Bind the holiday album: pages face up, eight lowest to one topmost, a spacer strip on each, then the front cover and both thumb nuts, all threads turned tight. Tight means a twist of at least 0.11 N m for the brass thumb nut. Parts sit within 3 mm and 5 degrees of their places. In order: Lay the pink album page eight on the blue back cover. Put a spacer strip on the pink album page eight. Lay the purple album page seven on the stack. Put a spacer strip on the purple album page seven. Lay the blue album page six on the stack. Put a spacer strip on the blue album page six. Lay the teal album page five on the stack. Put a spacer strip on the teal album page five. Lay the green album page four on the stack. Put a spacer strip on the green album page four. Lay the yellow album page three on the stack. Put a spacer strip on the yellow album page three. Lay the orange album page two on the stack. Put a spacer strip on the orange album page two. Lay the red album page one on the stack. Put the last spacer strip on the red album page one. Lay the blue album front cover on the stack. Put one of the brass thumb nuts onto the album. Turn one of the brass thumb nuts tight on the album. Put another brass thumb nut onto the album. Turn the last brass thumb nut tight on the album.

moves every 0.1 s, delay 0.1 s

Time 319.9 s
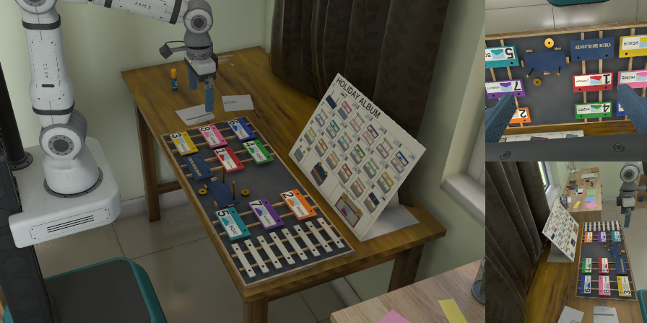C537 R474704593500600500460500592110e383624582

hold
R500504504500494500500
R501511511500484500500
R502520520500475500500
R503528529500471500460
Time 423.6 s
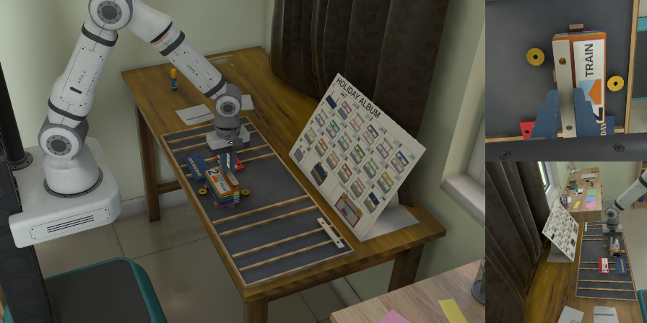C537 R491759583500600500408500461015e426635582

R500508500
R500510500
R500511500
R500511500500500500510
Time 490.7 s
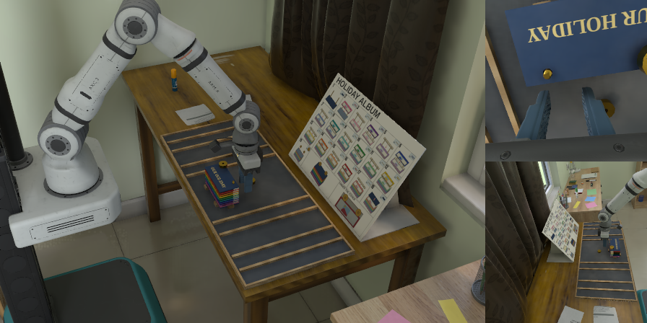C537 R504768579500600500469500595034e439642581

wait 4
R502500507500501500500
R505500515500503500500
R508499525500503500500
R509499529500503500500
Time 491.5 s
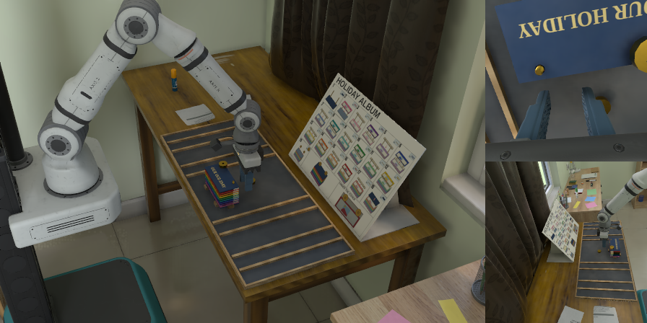C537 R505768583500600499472500596034e440643583

R508499527501503500500
R505500520501504500500
R503499510
R501499504
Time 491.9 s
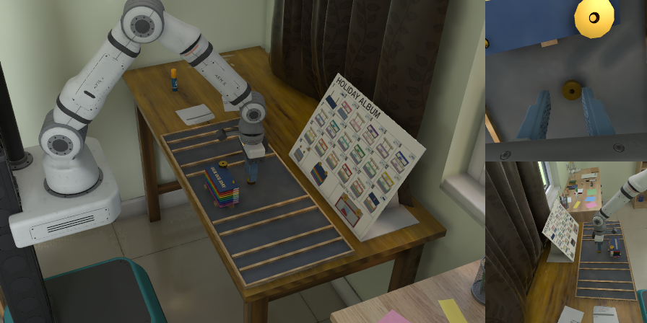C537 R508768593500600500476500597034e441644587

hold
R500500500
hold
R500506500
R499516501
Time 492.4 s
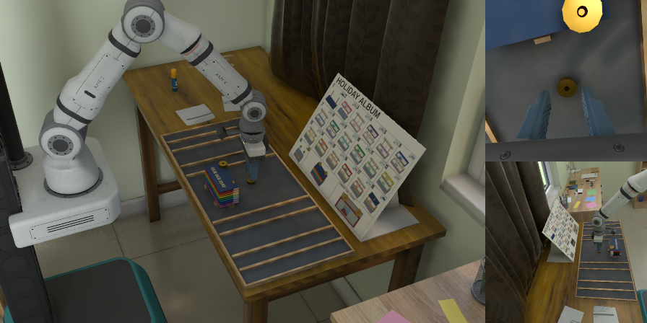C537 R508769593500600500476500597034e442645587

R499521501
R499517500
R500509500
hold
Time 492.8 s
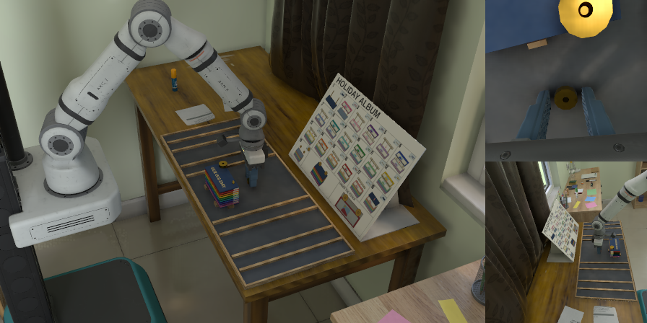C537 R508775593500600500476500597034e445648587

hold
R500499500500501500467
hold
hold
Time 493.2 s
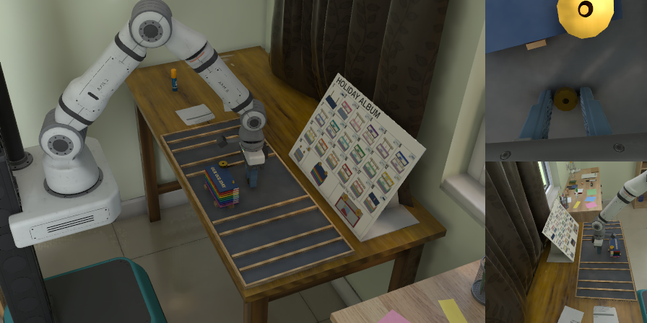C537 R508775593500600500477500597024e445648587

hold
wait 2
R500492500
R500485499500497500500
R498479498500482500500
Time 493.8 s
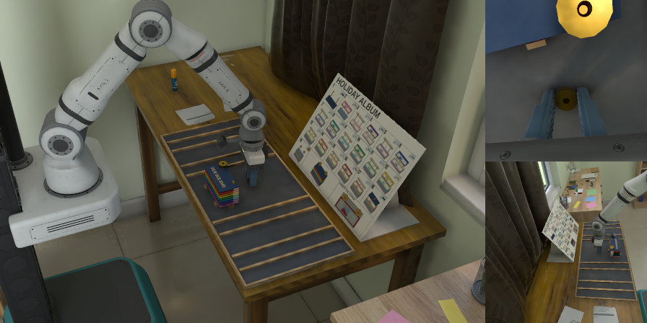C537 R508774593500600500477500597024e444646587

R495478495500465500500
R492477492500454500500
R490476489500450500500
R488477487500447500500
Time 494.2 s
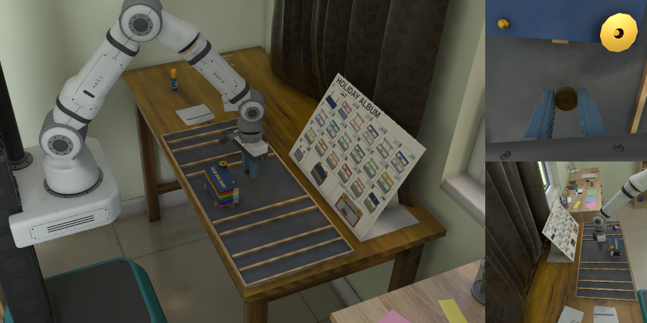C537 R506765591500600500434500575024e437641585

R486479485500445500500
R485482483500443500500
R483485482500443500500
R482490481500443501500
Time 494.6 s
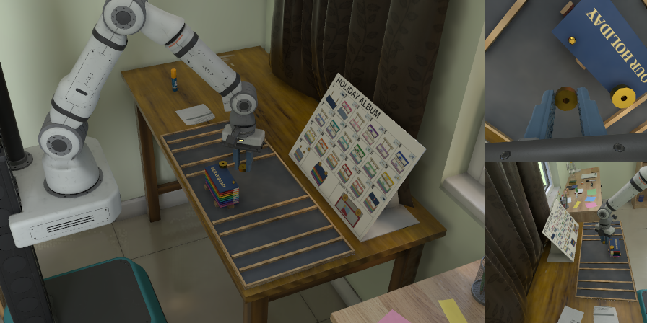C537 R500757585500600500400500508024e429636582

R482494481500443500500
R484498482500445500500
R486500485500447500500
R490501490499450500500
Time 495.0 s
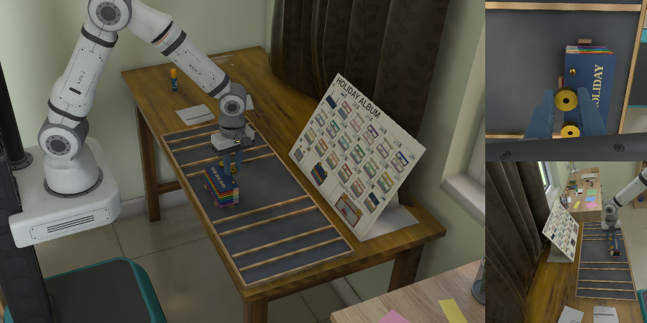C537 R493755578500600500423500437024e424633580

R494501493500455500500
R496501496500471500500
hold
hold
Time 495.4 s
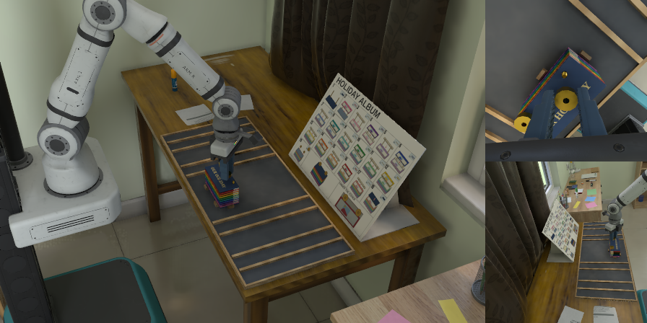C537 R491755575500600500464500407024e422633579

hold
R503499499
R507500498
R510501497
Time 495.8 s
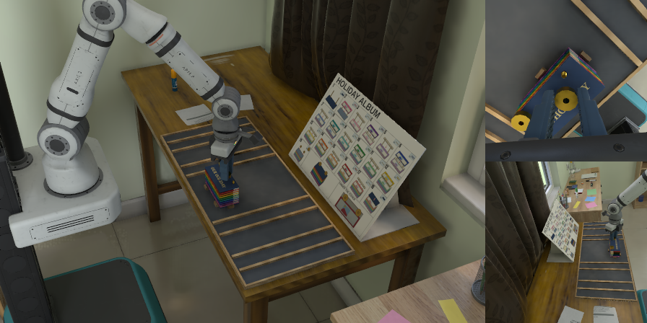C537 R491755575500600500464500407024e423633579

R511502497
R508502497
R505504498
R502505499
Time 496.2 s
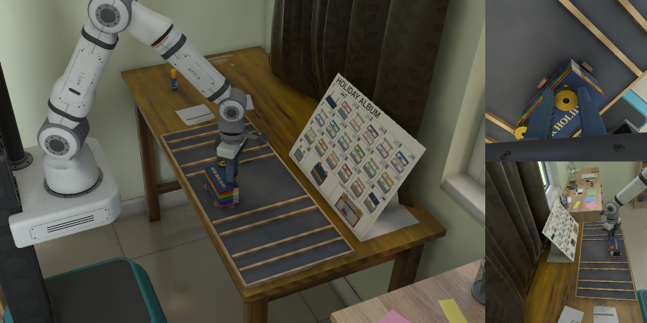C537 R495756574500600500464500407024e426635578

R501505500
R499505500
R499504500
R500503500
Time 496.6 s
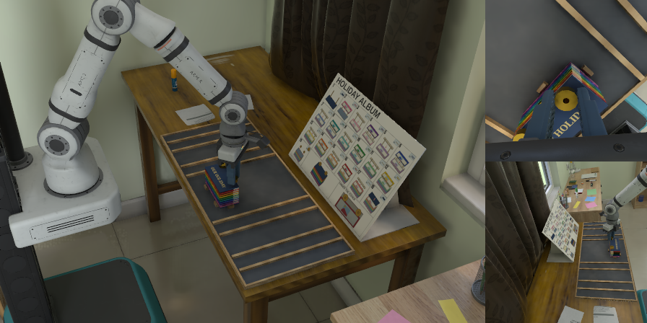C537 R495758574500600500464500407024e427635578

hold
hold
hold
R499502500500504500500
R500502500500524500500
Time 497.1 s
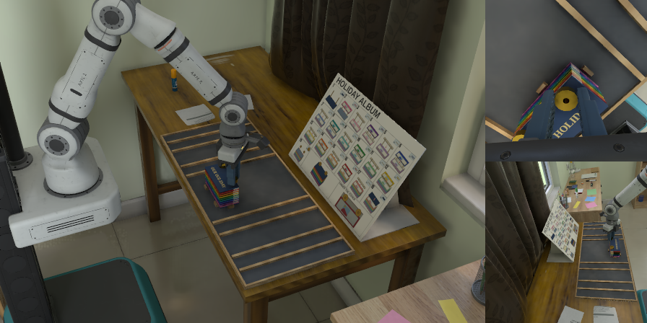C537 R495758574500600500462500407024e428636578

R500502500500546500500
R500502500500560500500
R500502501500564500500
R500502501500564500500
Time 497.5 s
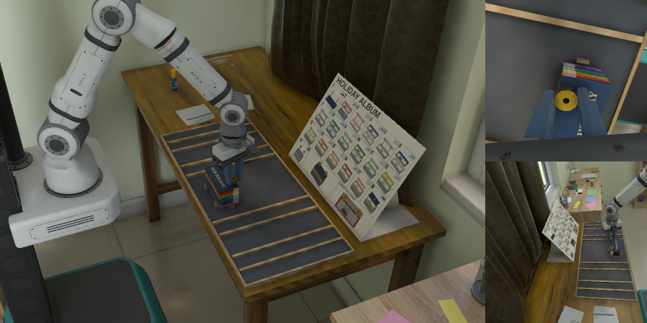C537 R495758574500600500411500455024e428636578

R500502501500564500500
R500502500500564500500
R500502500500564500500
R501502500500564500500
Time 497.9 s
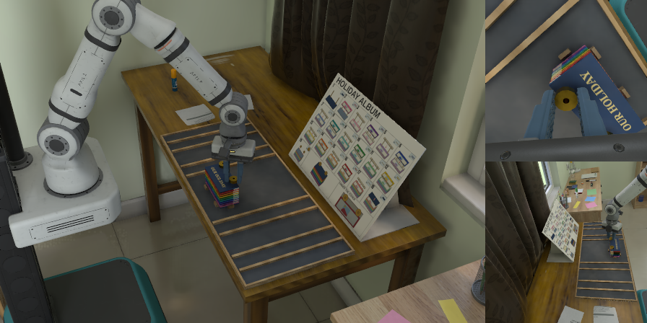C537 R495758574500600500408500540024e428636578

R501502500499564500500
R501502500499564500500
R501502500500564500500
R500502500500564499500
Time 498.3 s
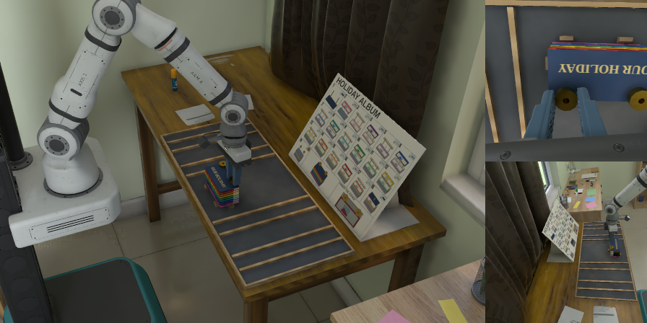C537 R495758574500600500461500592024e428636578

R500502499500564500500
R500502499500564500500
R500502499499564500500
R500502499499564500500
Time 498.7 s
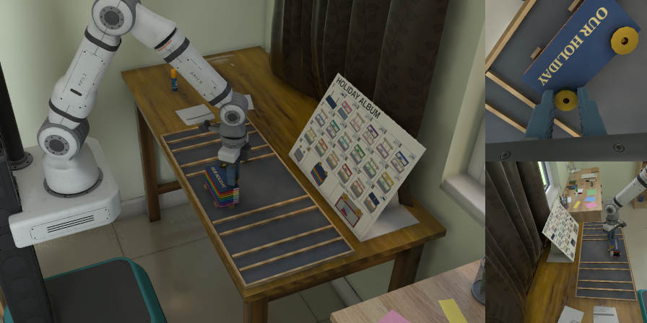C537 R495758574500600500555500583024e428636578

R500502499500564500500
R500502499500564500500
R500502499500564500500
R500502499500564500500
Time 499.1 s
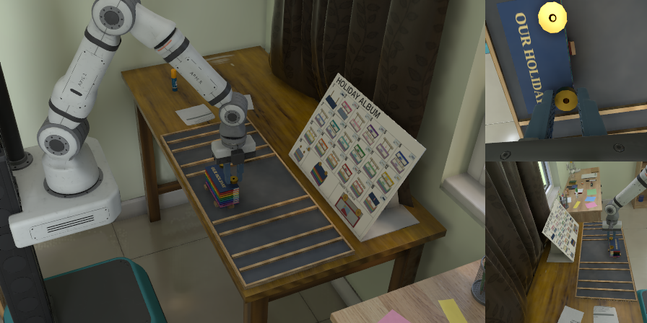C537 R495758574500600500598500522024e428636578

R499502499500564500500
R499502500500564500500
R499502500500563500500
R499502500500557501500
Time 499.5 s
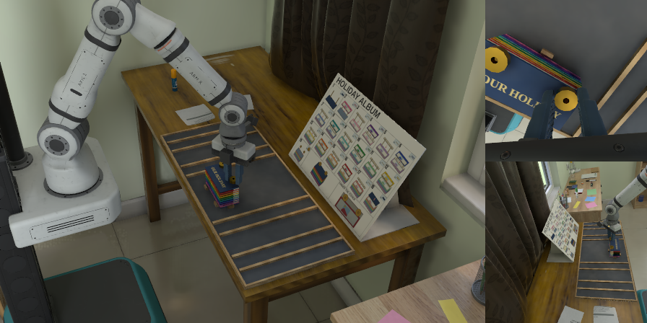C537 R495758574501600500573500431024e428636578

R499502500500550501500
R499502500500540500500
R499502500500530500510
R499502500500517500508
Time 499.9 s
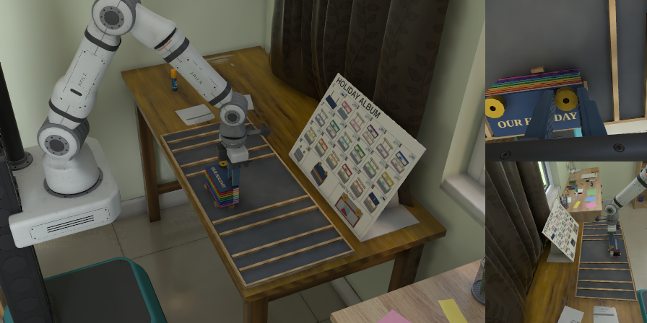C537 R495759574501600500524500403024e428636578

hold
hold
R500499500500496500500
R500499500500477500500
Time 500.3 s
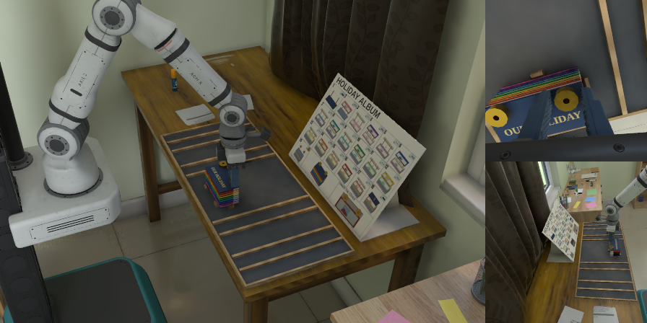C537 R495759574500600500518500402032e428636578

R500499500500456500500
R500500500500443500500
R500500500500440501500
R500500500500440501500
